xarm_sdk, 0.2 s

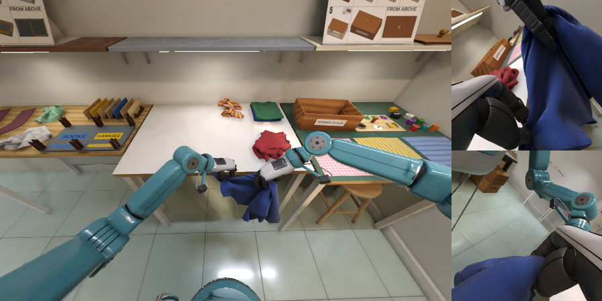R 429 -133 870, -3 18 -98, -14 97 18, 0, tips -4 50 117, 19 33 118, 7 53 128. L 504 -19 823, 8 -15 -99, -44 88 -17, 0, tips 2 -38 123, 20 -44 123, 7 -54 127. Base. Head -1 46. Camera 160 0 1339, 70 -1 -72, -2 -100 0
right.set_servo_cartesian([429.5, -133.3, 870.4, 169.7, -0.3, -171.8])
right.set_gripper_position(0)
right.move_thumb(-3.6, 50.5, 117.1)
right.move_index(19.0, 33.3, 118.0)
right.move_middle(7.2, 53.0, 128.1)
left.set_servo_cartesian([504.0, -18.6, 823.1, -170.4, 0.2, -153.2])
left.set_gripper_position(0)
left.move_thumb(1.8, -37.7, 122.7)
left.move_index(20.4, -44.1, 123.4)
left.move_middle(6.9, -54.3, 126.7)
base.move(0.0, 0.0, 0.0)
head.move(-1.0, 45.9)

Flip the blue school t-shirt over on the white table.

right.set_servo_cartesian([427.9, -137.9, 872.5, 169.7, -0.1, -172.0])
right.move_thumb(17.0, 67.4, 110.7)
right.move_index(17.9, 28.9, 114.8)
right.move_middle(4.8, 36.5, 119.1)
left.set_servo_cartesian([500.7, -22.4, 825.3, -169.9, 0.0, -153.7])
left.move_thumb(18.3, -69.3, 109.4)
left.move_index(18.8, -27.6, 114.0)
left.move_middle(5.3, -40.7, 119.4)
base.move(-0.1, 0.0, 0.0)
